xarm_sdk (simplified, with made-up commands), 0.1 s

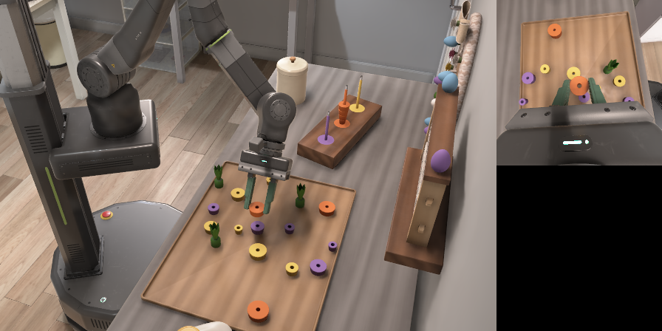R 388 -474 113, -29 -50 -82, -86 51 0, 35. Base. Camera 229 -1293 934, 13 76 -64, 98 -18 -1
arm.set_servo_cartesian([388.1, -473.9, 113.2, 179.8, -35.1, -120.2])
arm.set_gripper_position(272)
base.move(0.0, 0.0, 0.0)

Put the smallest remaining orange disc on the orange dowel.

arm.set_servo_cartesian([422.8, -434.7, 125.3, 179.7, -35.1, -112.7])
arm.set_gripper_position(0)
base.move(-0.1, 0.1, 0.0)
